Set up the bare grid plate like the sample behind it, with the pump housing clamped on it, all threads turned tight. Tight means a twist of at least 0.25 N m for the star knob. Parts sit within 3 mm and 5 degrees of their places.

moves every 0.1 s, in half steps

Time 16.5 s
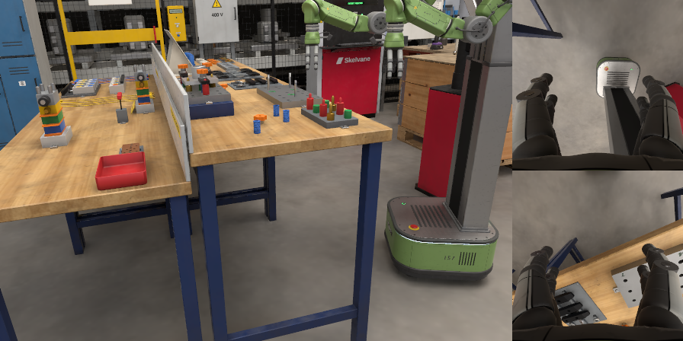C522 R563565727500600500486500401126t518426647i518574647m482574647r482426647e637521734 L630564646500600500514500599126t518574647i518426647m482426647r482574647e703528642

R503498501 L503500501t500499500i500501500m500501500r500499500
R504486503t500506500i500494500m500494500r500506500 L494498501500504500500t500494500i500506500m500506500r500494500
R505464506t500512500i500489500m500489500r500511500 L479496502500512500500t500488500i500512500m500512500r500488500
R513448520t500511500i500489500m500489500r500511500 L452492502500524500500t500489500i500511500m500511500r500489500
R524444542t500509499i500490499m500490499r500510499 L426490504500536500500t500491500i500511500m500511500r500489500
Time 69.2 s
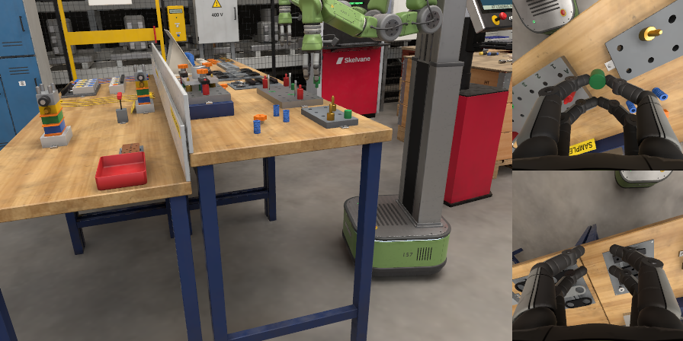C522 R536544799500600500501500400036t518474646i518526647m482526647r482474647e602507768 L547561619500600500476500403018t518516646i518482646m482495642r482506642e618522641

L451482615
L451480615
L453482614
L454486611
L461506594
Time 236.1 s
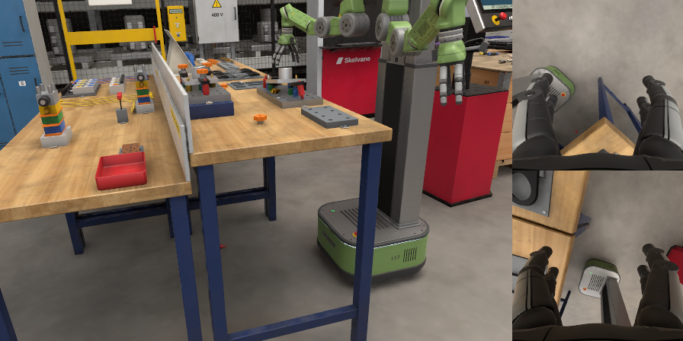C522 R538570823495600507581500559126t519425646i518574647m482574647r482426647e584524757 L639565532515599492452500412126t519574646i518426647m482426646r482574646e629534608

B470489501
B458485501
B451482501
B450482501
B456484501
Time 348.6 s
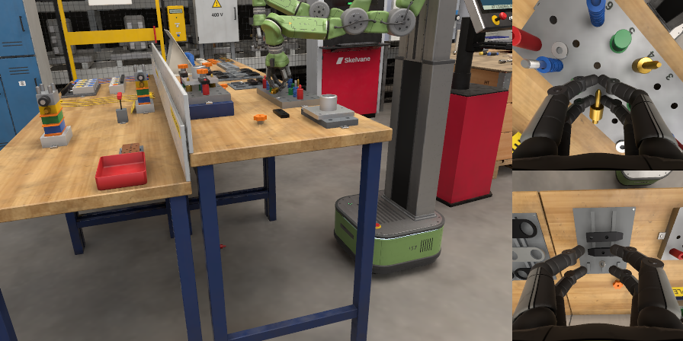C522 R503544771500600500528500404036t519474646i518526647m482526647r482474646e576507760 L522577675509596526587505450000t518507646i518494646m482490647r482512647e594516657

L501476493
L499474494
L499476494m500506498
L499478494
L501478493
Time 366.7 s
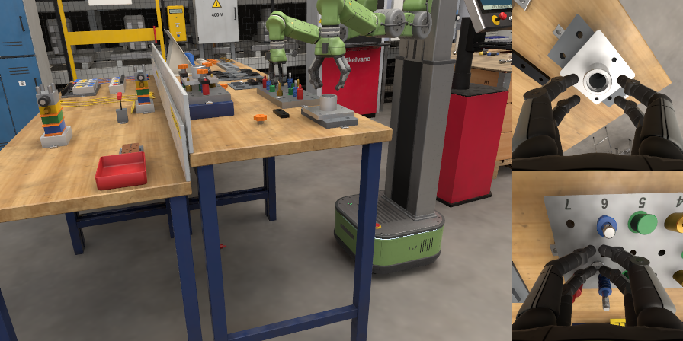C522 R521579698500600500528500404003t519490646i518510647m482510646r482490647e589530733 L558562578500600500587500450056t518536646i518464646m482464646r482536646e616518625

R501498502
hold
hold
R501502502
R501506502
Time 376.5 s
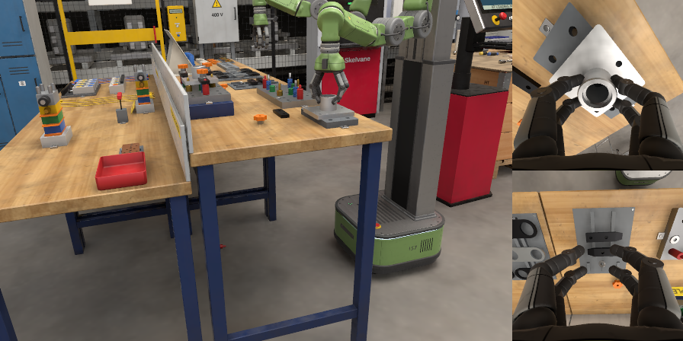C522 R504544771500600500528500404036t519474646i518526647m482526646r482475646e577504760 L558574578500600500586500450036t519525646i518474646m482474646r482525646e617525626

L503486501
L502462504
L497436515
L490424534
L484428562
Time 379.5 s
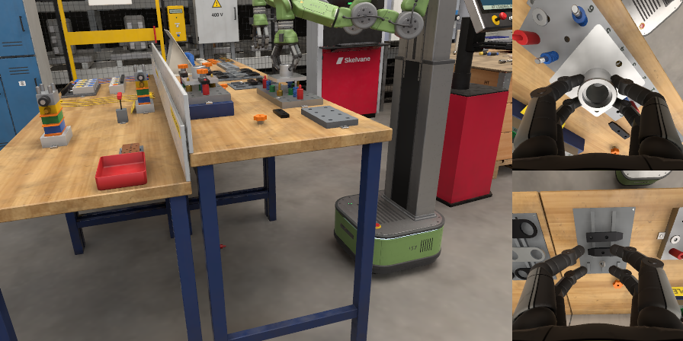C522 R504544771500600500528500404036t519474646i518526647m482526646r482475646e577504760 L529559672500600500587500451036t519525646i518474646m482474646r482526646e605511663

hold
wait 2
Li501542478m501542478r501459478
L505494497
hold
hold
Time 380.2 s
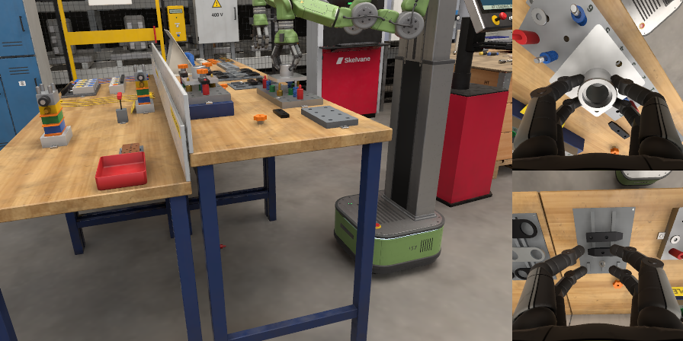C522 R504544771500600500528500404036t519474646i518526647m482526646r482475646e577504760 L530558672500600500587500452036t519525646i518474646m482474646r482526646e605512663

hold
hold
L506496499501502502500
L506498499502502504500
L505502497i501542478m501542478r501459478
L505502497i501542478m501542478r501459478
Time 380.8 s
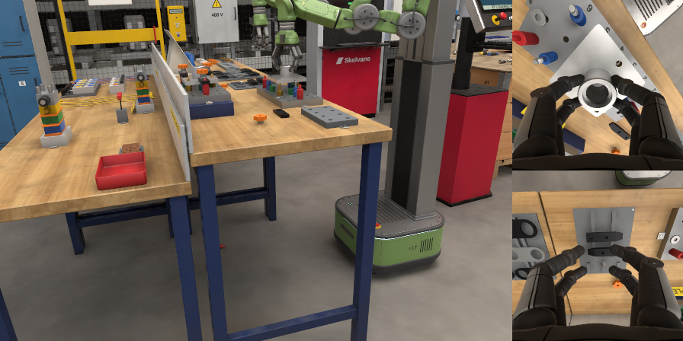C522 R504544771500600500528500404036t519474646i518526647m482526646r482475646e577504760 L530560672499600500587501451036t519525646i518474646m482474646r482526646e606513662

L504504498i501542478m501542478r501459478
L504504498i501542478m501542478r501459478
L504504498i501542478m501542478r501458478
L504504500i501542478m501542478r501459478
L504504500i501542479m501542478r501459478
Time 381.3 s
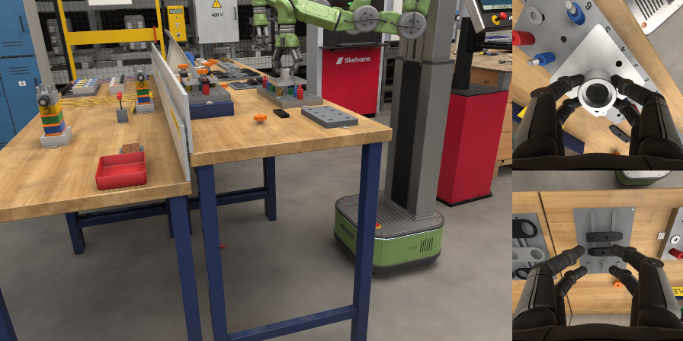C522 R504544771500600500528500404036t519474646i518526647m482526646r482475646e577504760 L530563672499600500587501451036t519525646i518474646m482474646r482526646e606515662

L504504498i501542479m501542478r501459478
L504504498i501542478m501542478r501459478
L502504499i501542478m501542478r501459478
L504504498i501542479m501542478r501459478
L504508498t499485495i501523492m501523492r501477492
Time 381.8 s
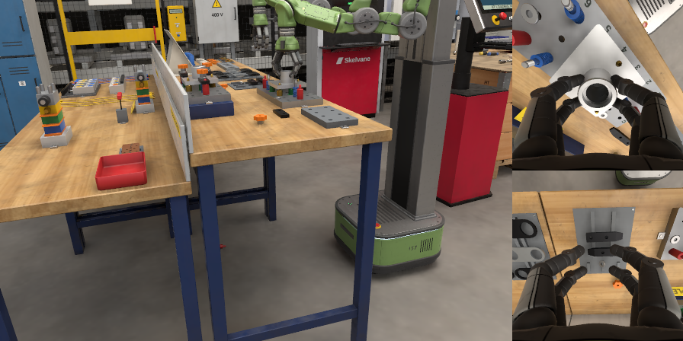C522 R504544771500600500528500404036t519474646i518526647m482526646r482475646e577504760 L530565672499600500587501451036t519525646i518474646m482474646r482526646e607516662

L504508500t500501500i500501500m500501500r500499500
L504504500i500499500m500499500r500501500
Lt500501500i500499500m500499500r500501500
L504498498t500501500i500499500m500499500r500501500
Lt500502500i500499500m500499500r500502500
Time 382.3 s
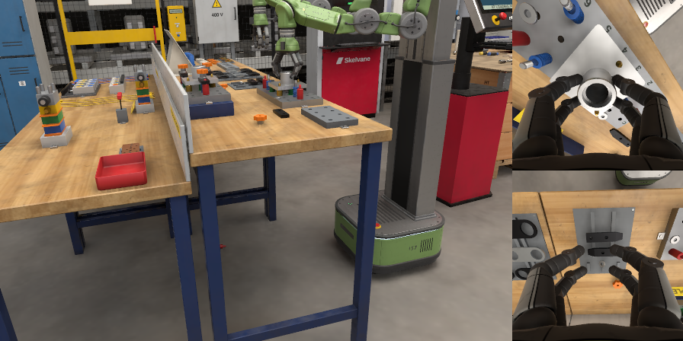C522 R504544771500600500528500404036t519474646i518526647m482526646r482475646e577504760 L530566672499600500587501451042t519528646i518470646m482470646r482528646e607517662

Lt500508500i500493500m500494500r500508500
Lt499509500i500492500m500493500r500508500
Lt499505500i500495500m500495500r500506500
hold
Lt500500501r500500501
L502486499
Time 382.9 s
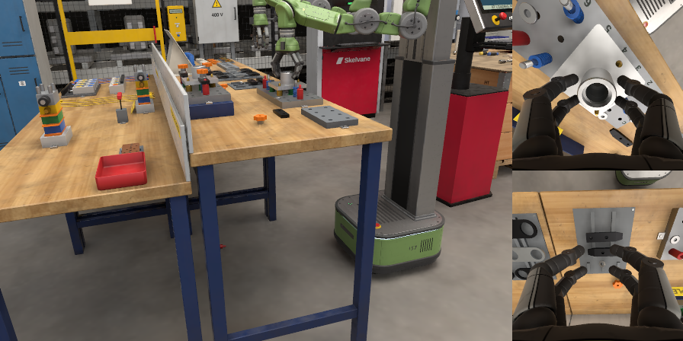C522 R504544771500600500528500404036t519474646i518526647m482526646r482475646e577504760 L530566672499600500587501451056t518536646i518464646m482465646r482536646e607517662

L502464499
L502444495500498500500t500495500i500505500m500504500r500495500
L502436486500496500500r500495500
L498458456500486500500t500495500m500505501r500495500
L489498418500474500500t500495500i500504500m500504500r500495500
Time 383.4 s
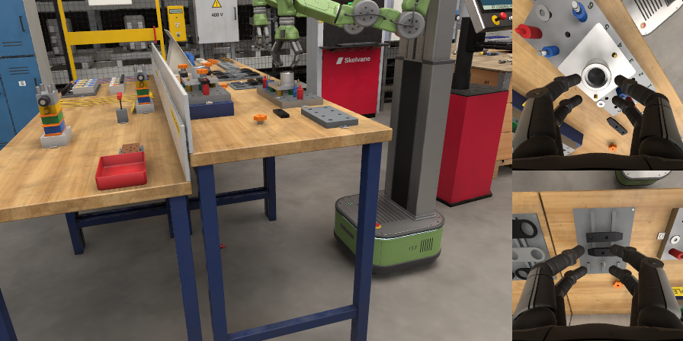C522 R504544772500600500528500404036t519474646i518526647m482526646r482475646e577504760 L529554668498600500589501455047t518531647i518468646m482468646r482531647e606509661

L486526393500466500500t500496500i500505500m500505500r500496500
L484532385500464500500t500496499i500505499m500506499r500494499
L483530387500464500500t500488497i500516496m500517496r500483495
L486530388500464500500t500497500i500503500m500503500r500496499
L486530388500466500500t500503501i500497501m500496501r500504501
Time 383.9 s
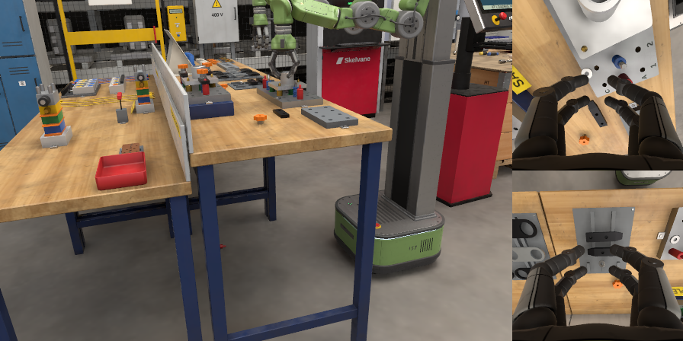C522 R504544771500600500528500404036t519474646i518526647m482526646r482475646e577504760 L524562639500600501599500486025t518521645i518480644m482481645r482518644e601511649

L486530388498466501500i500493502
L484530389498464501500
L484530389498464501500
L487538399498468501500
L489548418499474503500
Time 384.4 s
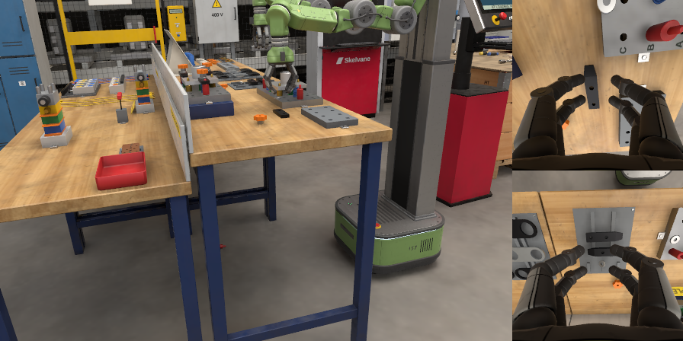C522 R504544771500600500528500404036t519474646i518526647m482526646r482475646e577504760 L520571610501600501598499518037t518527647i518473646m482473646r482526646e593510635

L493544447497482504500
L499534476
L502522495498498501500
L502514499
L500508500
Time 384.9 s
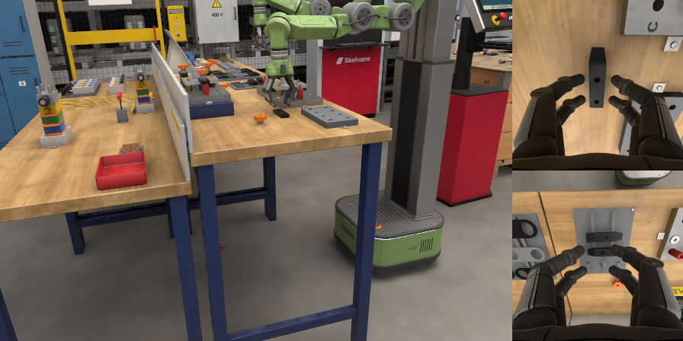C522 R504544771500600500528500404036t519474646i518526647m482526646r482475646e577504760 L519580602500600500597500526038t518527647i518473646m482473646r482526646e591512631

L502506499
hold
L504500500
hold
hold
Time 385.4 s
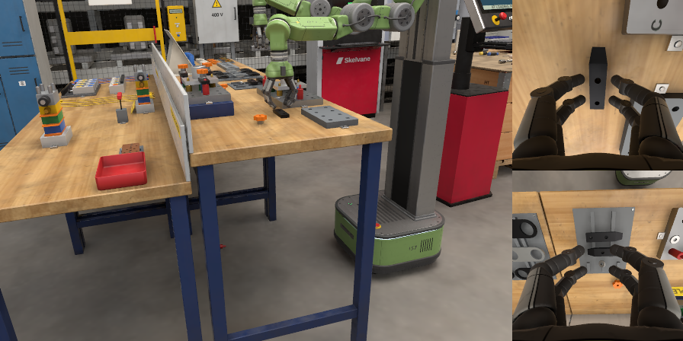C522 R504544771500600500528500404036t519474646i518526647m482526646r482475646e577504760 L519581602500600500597500526038t518527647i518473646m482473646r482526646e591512631

hold
hold
L503512501
L503526501
L504530500
L503524501t500497500i500502500m500502500r500498500
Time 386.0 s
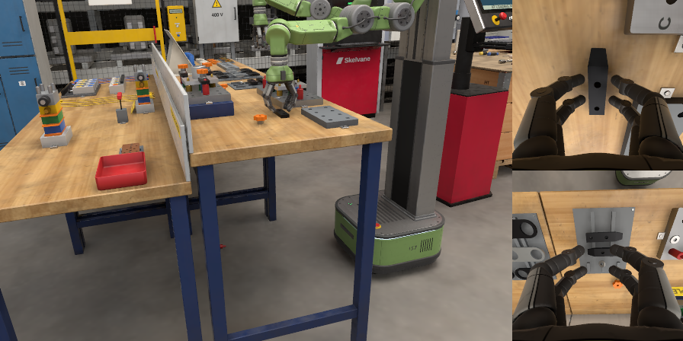C522 R504544771500600500528500404036t519474646i518526647m482526646r482475646e577504760 L519586602500600500597500526038t518527647i518473646m482473646r482526646e591514631

L503514501t500492500i500508500m500508500r500492500
L503506501t500497500i500502500m500502500r500498500
Lt500492497i500513496m500513496r500487496
Lt500481492i500527488m500527488r500472488
Lt500471486i500540478m500540478r500460478
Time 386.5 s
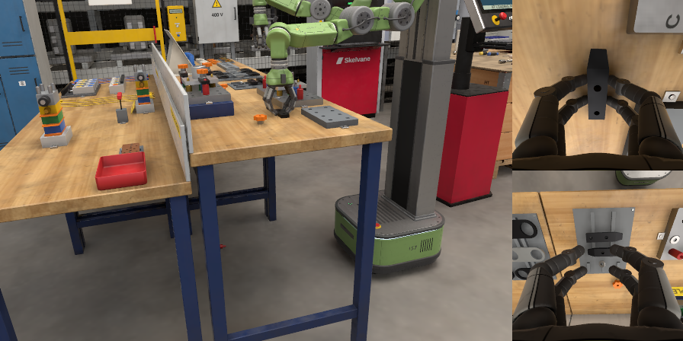C522 R504544771500600500528500404036t519474646i518526647m482526646r482475646e577504760 L519588602500600500597500526024t518520645i518480645m482480645r482520645e590515631

Lt500471485i500541477m500541477r500459477
Lm500540477r500460477
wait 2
L503476501
L505454504
L509430518
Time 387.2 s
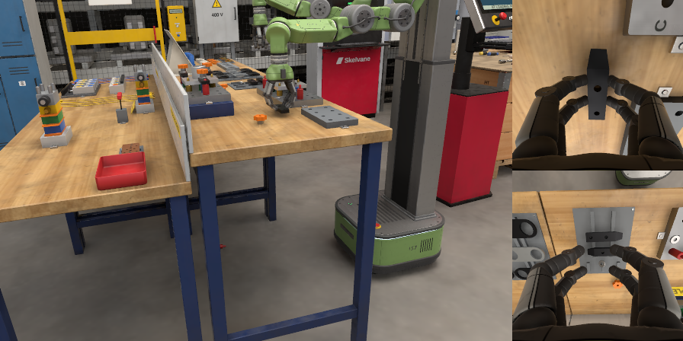C522 R504544771500600500528500404036t519474646i518526647m482526646r482475646e577504760 L519582603500600500597500526023t518519645i518480645m482480645r482519645e591513631

L520422539500498500500
L530428563
L538444584
L543456597
L544460603m500536479r500464479
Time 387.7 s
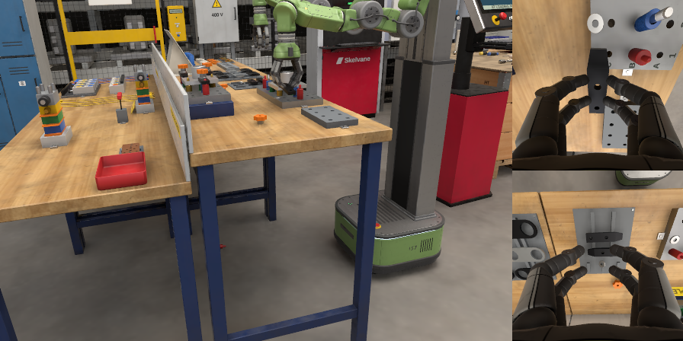C522 R504544771500600500528500404036t519474646i518526647m482526646r482475646e577504760 L527567623499600499596501527023t518519645i518480645m482483644r482517645e601511641

L545462605502498499500
L545464601
L541472589501498497500
L533484573
L520502544
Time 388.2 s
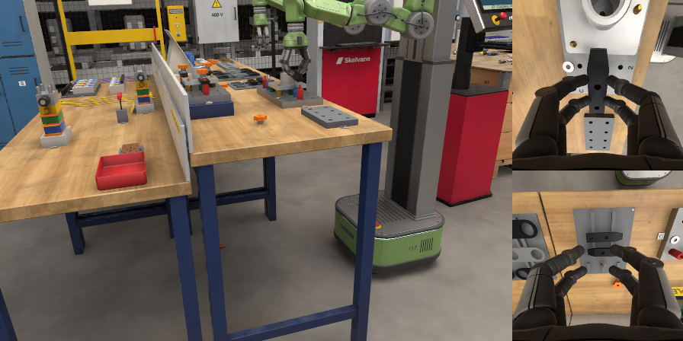C522 R504544772500600500528500404036t519474646i518526647m482526646r482475646e577504760 L537560646499600499596501528023t518519645i518480645m482483645r482517645e613508652

L508512516
L503514501
L502508499
L504504498
hold
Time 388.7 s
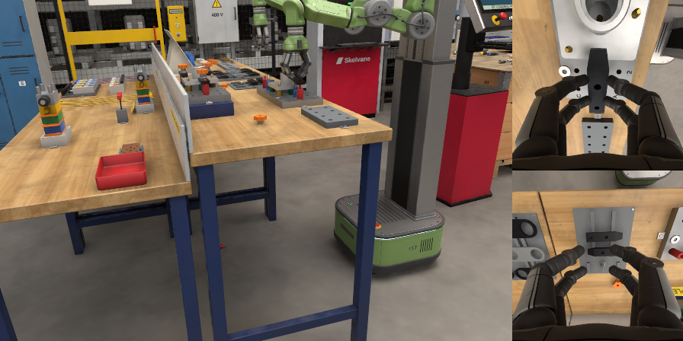C522 R504544771500600500528500404036t519474646i518526647m482526646r482475646e577504760 L537564647500600500596500528023t518519645i518480645m482483645r482517645e614510653

L504498500
Le491552500
Le491552500
Le491552500
Le491552500
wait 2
L504498498498500501500
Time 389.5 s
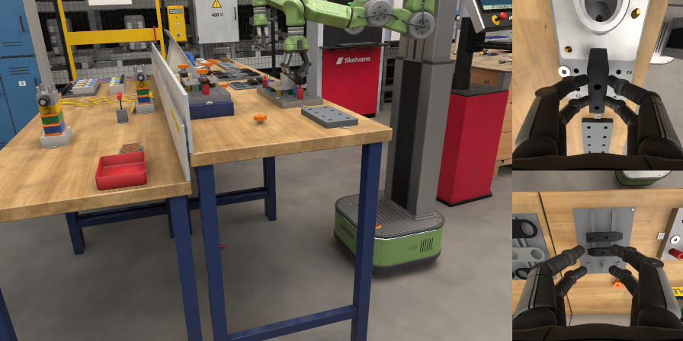C522 R504544771500600500528500404036t519474646i518526647m482526646r482475646e577504760 L537564647500600500596500528023t518519645i518480645m482483645r482517645e614510653

L504496498497500499500e494506501
L502496499497500499500
L502496499497500499500
L504496500497502499500i500541476
L504496500496502497500
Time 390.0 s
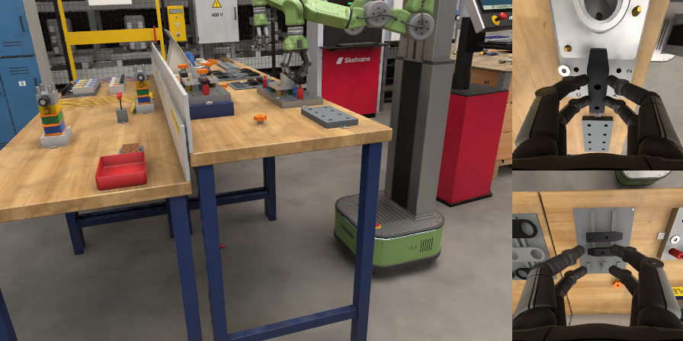C522 R504544771500600500528500404036t519474646i518526647m482526646r482475646e577504760 L537563647501600497596500527023t518519645i518480645m482483645r482517645e613511654

hold
L504498498496500500500
L502500499496500500500
L503500501
L503500501497500499500
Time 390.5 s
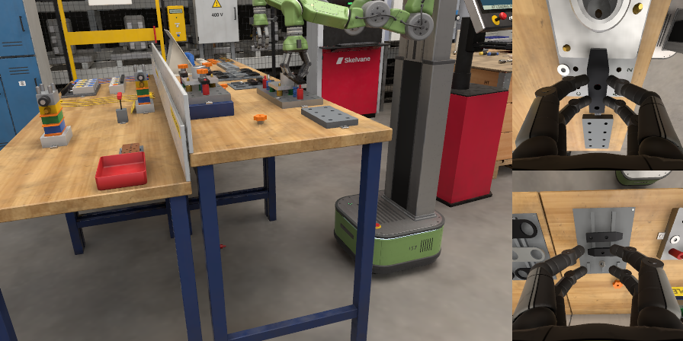C522 R504544771500600500528500404036t519474646i518526647m482526646r482475646e577504760 L537564647502600494596499527023t518519645i518480645m482483645r482517645e613511654

L503498501496500500500
L503498501496500500500
L503500501497500499500
L502500499497500499500
L503500501497500499500
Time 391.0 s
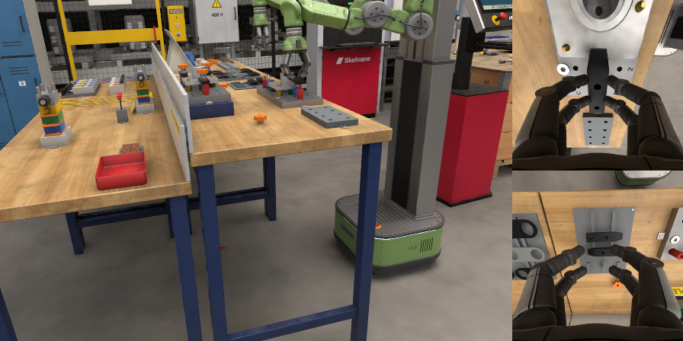C522 R504544771500600500528500404036t519474646i518526647m482526646r482475646e577504760 L537564647503599490596500527023t518519645i518480645m482483645r482517645e612511655

L504500500497500499500
L504502500496500500500
L503504501496500500500
L503506501497500499500
L502504499497500499500
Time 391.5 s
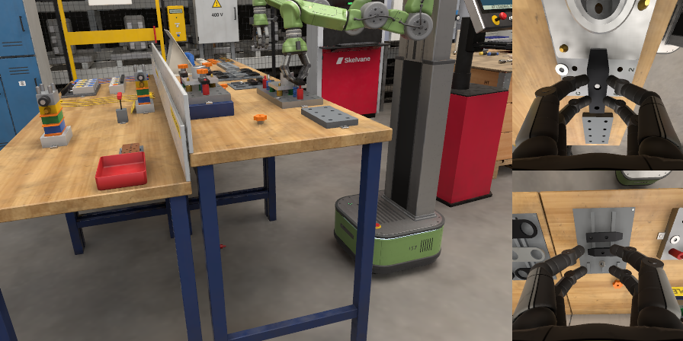C522 R504544771500600500528500404036t519474646i518526647m482526646r482475646e577504760 L537566647504599487596500527023t518519645i518480645m482483645r482517645e612512656

L502506499497500499500
L502506499497500499500
L504508500497500499500
L504506500
L503506501498500501500
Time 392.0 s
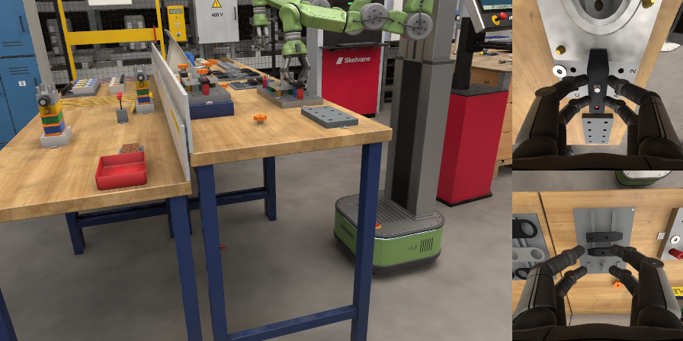C522 R504544771500600500528500404036t519474646i518526647m482526646r482475646e577504760 L537569647505599485596499527023t518519645i518480645m482483645r482517645e611513656

L502508499
L504508498
L504504498
hold
Le490530503
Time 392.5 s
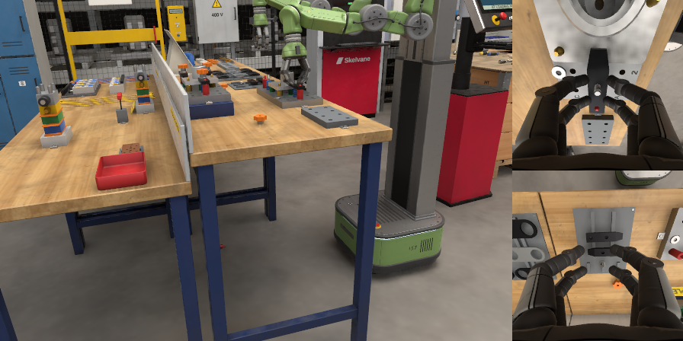C522 R504544771500600500528500404036t519474646i518526647m482526646r482475646e577504760 L537570647505599484596500527023t518519645i518480645m482483645r482517645e611514657

Le490530503
L504498498500500500500
L504500498t500478490i500533484m500528486r500472486
Lt500492497i500512496m500510496r500490496
Lt500501500i500500501m500499500r500501500
Lt500501500i500499500
Lt500501500i500499500m500497500r500502500
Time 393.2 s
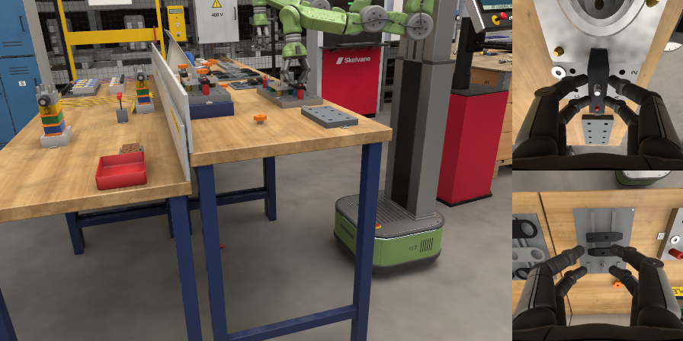C522 R504544771500600500528500404036t519474646i518526647m482526646r482475646e577504760 L537570647505599484596500527028t518522646i518478646m482483644r482517645e611515657

Lt500501499i500498499m500496500r500503500
Lt500503500i500497500m500495501r500505501
Lt500503500i500497500r500505501
Lt500501500i500499500m500498500
Li500499500m500497500r500504500
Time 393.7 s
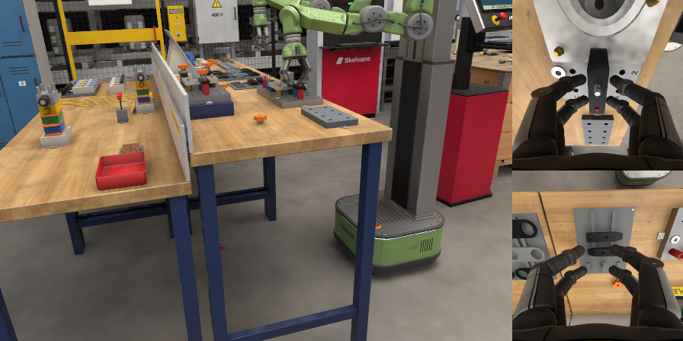C522 R504544771500600500528500404036t519474646i518526647m482526646r482475646e577504760 L537570647505599484596500527034t518525645i518475646m482478645r482522645e611515657

Lt500501501i500498501m500496501r500504501
Lt500502501
Lt500502501m500497501r500503501
Li500499500
Lt500501500i500499500
R504500498500502500500t500499500i500501500m500501500r500498500 L502494499
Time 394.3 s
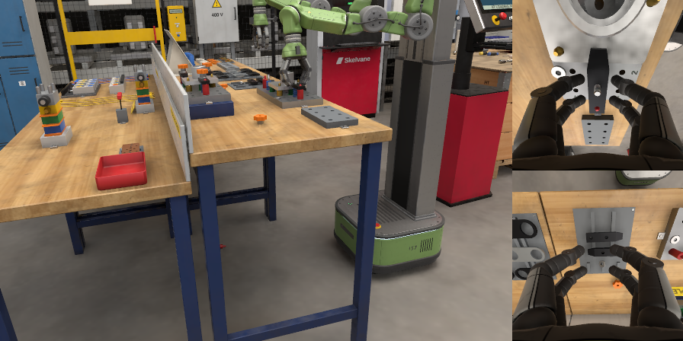C522 R504544771500600500528500404036t519474646i518526647m482526646r482474646e577504760 L537570647505599484596500527038t518527646i518473646m482473646r482527647e611515657

R503508496500514500500 L502476499
R504520494500530500500m500501500e496508500 L504452498e491490500
R503534492500548500500e499504498 L504432495500502500500e490488498
R504544491501562502500e503504496 L507424487501508497500t500499500i500501500m500501500r500499500e488484495
R503550489501570502500e509504495 L516434456503524496500t500497500i500505499m500505499r500494499e495494482
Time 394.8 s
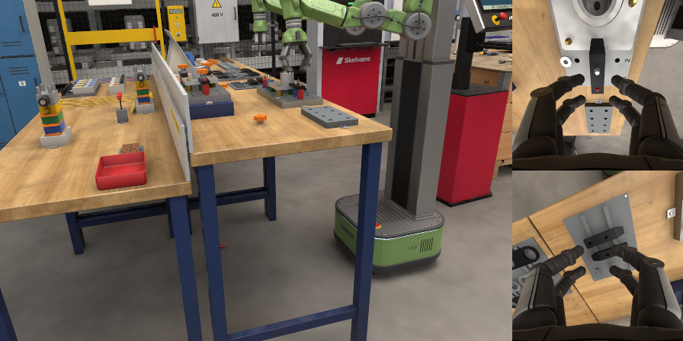C522 R504552770501600500489500401038t519473646i518527647m482527647r482473646e578506759 L538555645505599485597499523037t518527646i518473646m482474646r482527647e610512656

R503552489501572502500e505504497 L528456423506544495500t500499500i500501500m500501500r500499500e507504470
R505552488501572502500e503506496 L537474400510558493500t500496499i500506499m500505499r500494499e515508459
R505550488501572502500e505502497 L540480390510564493500t500501501i500498501m500498501r500502501e513510455
R503550489501572502500e504502498 L541484387508566494500t500501501e510508454
R502550490499572503500 L539486388508566494500
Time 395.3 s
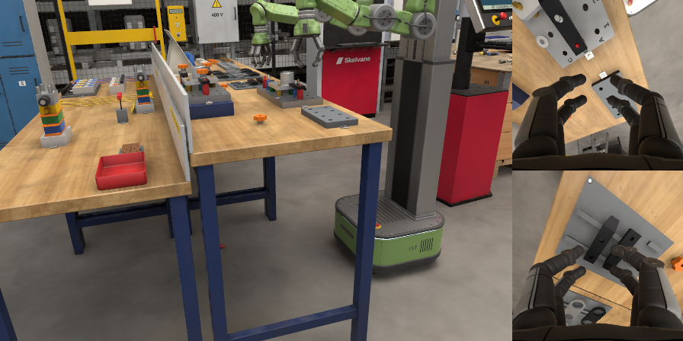C522 R504566767500600500430500429038t519473646i518527647m482527647r482473646e581507757 L547549618503600491594494468035t518526647i518475647m482475647r482525647e614514646

R502552490498572501500 L539486388507568496500i500499500
R503548492500566500500 L539484388507568496500
R504532494500548500500 L539484388507568496500
R503518496501530502500 L540484390506566499500
R504510498501516502500 L539486392507566501500
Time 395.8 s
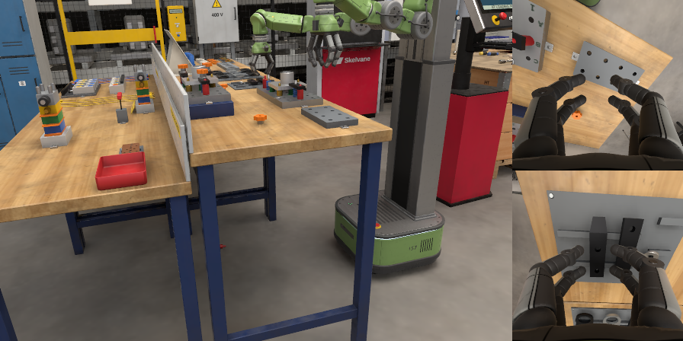C522 R504576766500600500406500466038t519473646i518527647m482527647r482473646e581515757 L557545588501600497558497418036t518526647i518474647m482474647r482526647e616512632

R504506498500510500500 L537484400505562502500
L530486422503548501500
R500500500500502500500 L521492449500532500500
R501500502500502500500 L511496477500518500500
hold
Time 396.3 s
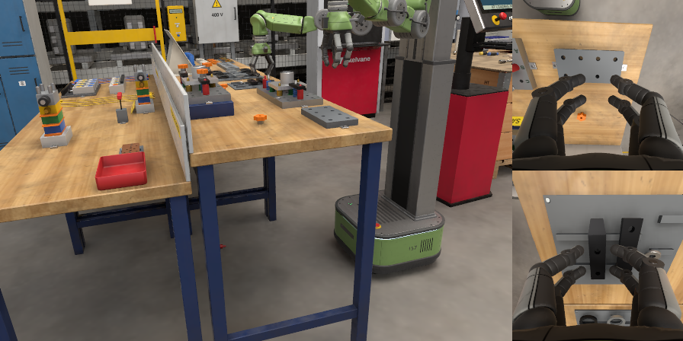C522 R504577765500600500405500470038t519473646i518527647m482527647r482473646e581516757 L562544573500600501528500404036t518526647i518474647m482474647r482526647e616508621

L501496502
hold
hold
hold
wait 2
L500500504
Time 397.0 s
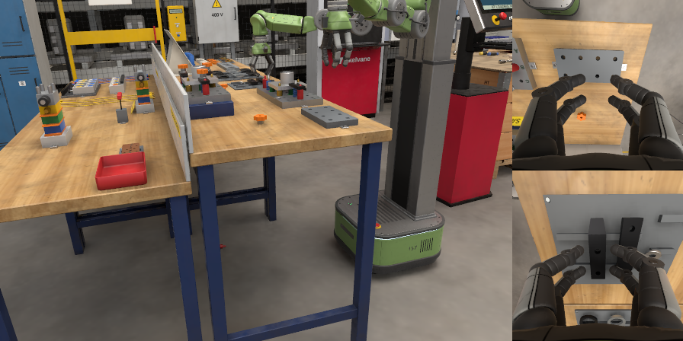C522 R504577765500600500405500470038t519473646i518527647m482527647r482473646e581516757 L562543573500600500528500404036t518526647i518474647m482474647r482526647e616508621

hold
hold
hold
R503512501t500501500i500497500m500497500r500502500
R503526501499502503500t500508498i500488497m500488497r500511497
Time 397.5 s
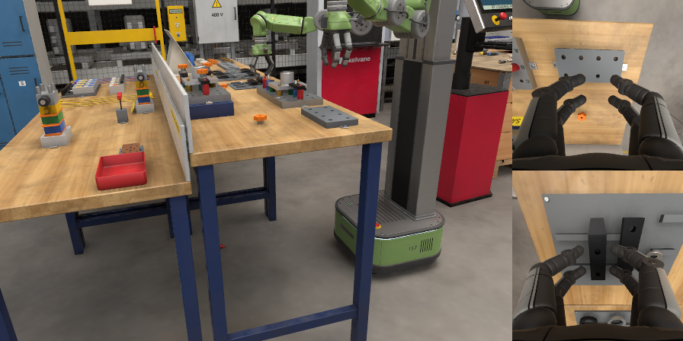C522 R504579765500600500405500470036t519474646i518525647m482525646r482474646e581516757 L562543573500600500528500404036t518526647i518474647m482474647r482526647e615509621

R503532501t500502500i500497500m500497500r500503500
R503528501t500508498i500488497m500488497r500512497
R503518501t500499501i500501501m500501501r500499501
Rt500499501i500503501m500503501r500497501e495518498
Rt500504499i500494499m500495499r500506499
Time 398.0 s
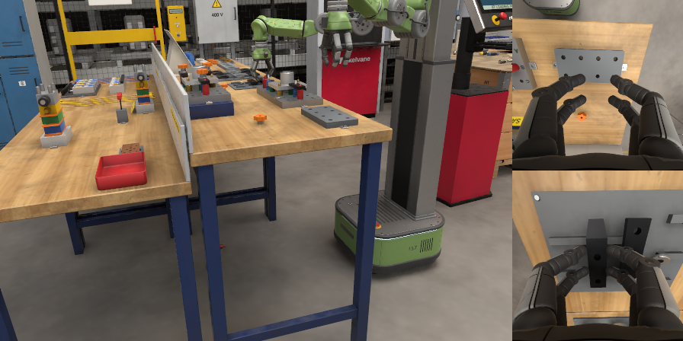C522 R504583765499600500404499471029t519477646i518521646m482521646r482478646e581520757 L562544573500600500528500404036t518526647i518474647m482474647r482526647e615509621

R503508501m500492498
Rt500505499i500490498m500490498r500509498
Rt500506498i500490497m500490497r500510497
Rt500507498i500489497m500489497r500512497
Rt500508497i500488496m500488496r500513496
Rt500509497i500487495m500486495r500514495
Rt500510497i500485495m500485495r500515495
R503498501i500484495m500484495r500516495
R502484499t500511496i500483494m500483494r500518494
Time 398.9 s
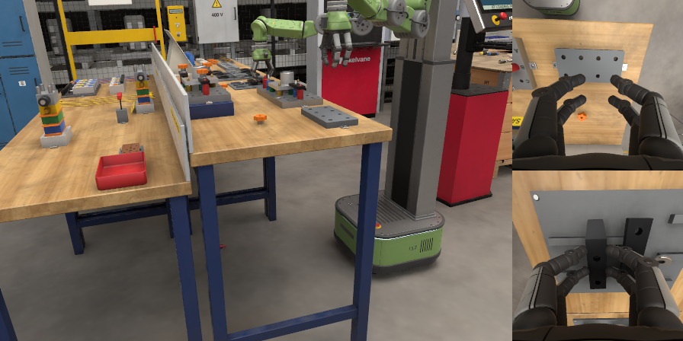C522 R504583765499600500404499471025t519478646i518519646m482520646r482479646e581520757 L562544573500600500528500404036t518526647i518474647m482474647r482526647e615509621

R503466496t500512496i500482493m500481493r500519493
R502446490t500513495i500481492m500480492r500520492
R506438481t500514495i500479491m500479491r500522492e496484493
R506444468e496492488
R506456454t500516494i500477490m500477490r500524490e495492482
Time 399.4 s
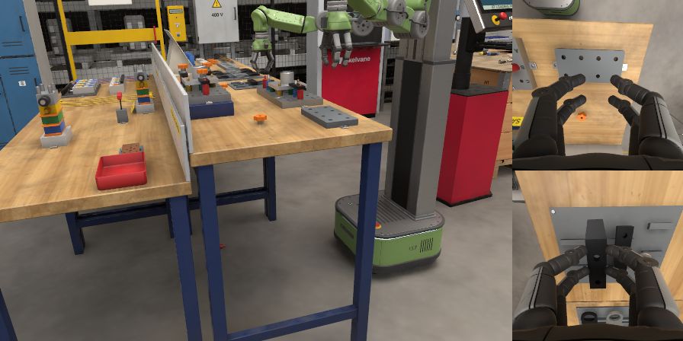C522 R505571760499600500404499471025t519478646i518519646m482519646r482479646e582517755 L562543573500600500528500404036t518526647i518474647m482474647r482526647e616509621

R506468441t500517494i500476490m500476490r500525490e495490478
R507476434i500475489m500474489r500526489
R508482428t500518493i500473488m500473488r500528488
R509484426499500498500t500519492i500472487m500472487r500529487
R509486426t500520492i500471486m500471486r500530486
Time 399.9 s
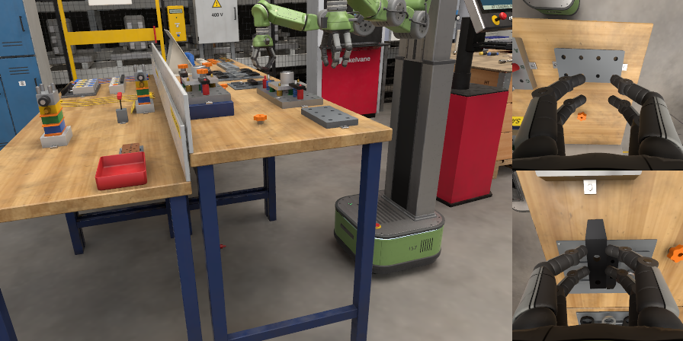C522 R506566741500600500404500471024t519479646i518519646m482519646r482479646e583516748 L562543573500600500528500404036t518526647i518474647m482474647r482526647e615509621

R509486426t500521491i500470485m500470485r500531485
R509484426i500469485m500469485r500532485
R509484426t500522491i500468484m500468484r500533484
R509484426t500523490i500467483m500466483r500534483
R509486426500502500500t500524489i500466481m500465481r500535482
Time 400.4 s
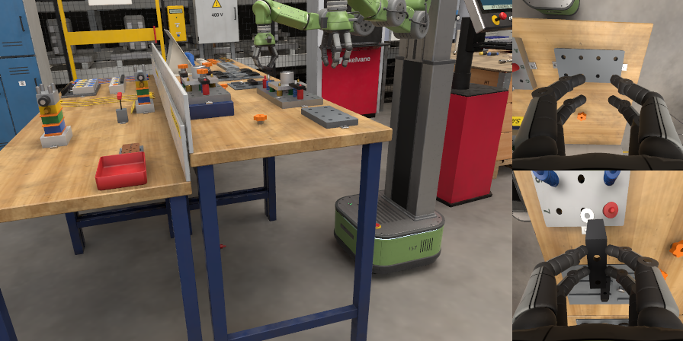C522 R508563721500600500404500471024t519479646i518519646m482519646r482479646e582515741 L562544573500600500528500404036t518526647i518474647m482474647r482526647e616509621

R509484426i500465481r500536481e490488467
R509486426t500525488i500464480m500464480r500537480e490486467
R507484427t500526488i500463479m500463479r500538479e487486466
R508486428t500527487i500462478m500461478r500539478
R508490433i500461477m500461477r500540477
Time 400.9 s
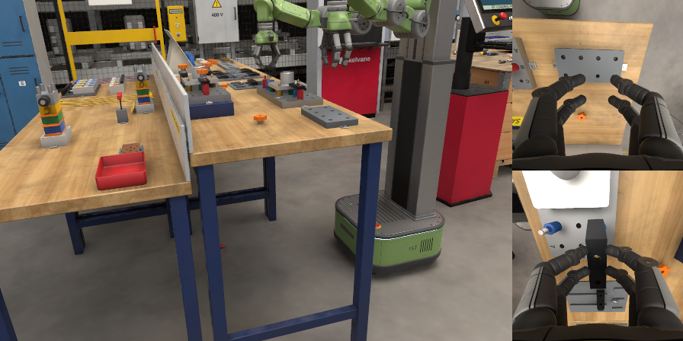C522 R510560701500600501404500472024t519479645i518519646m482519646r482480646e580513732 L562544573500600500528500404036t518526647i518474647m482474647r482526647e616509621

R508498442t500528486i500460476m500460476
R505506466t500529486i500459475m500459475r500541476
R503514489
R504512503
R503508505
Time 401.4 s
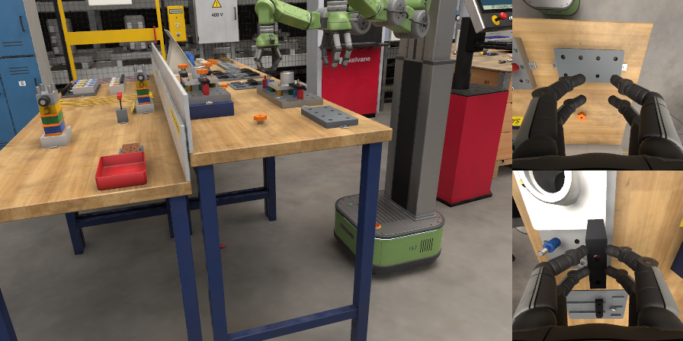C522 R511563694500600500404500472023t519480645i518519646m482519646r482480646e579514728 L562544573500600500528500404036t518526647i518474647m482474647r482526647e616508621

R502502504
hold
R503498501
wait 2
R502498504
hold
